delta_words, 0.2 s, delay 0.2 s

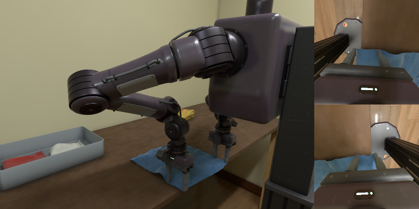R 297 456 842, 1 100 -3, 69 -3 -72, 45. L 82 455 647, 5 100 -2, -68 5 73, 63. Base. Camera 1271, 0 25 97, 100 -2 0

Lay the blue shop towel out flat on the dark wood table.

R right 1 down 3 near 1 tipaway 0 close 1 L left 1 down 3 away 2 tipaway 0 close 9 B500500500
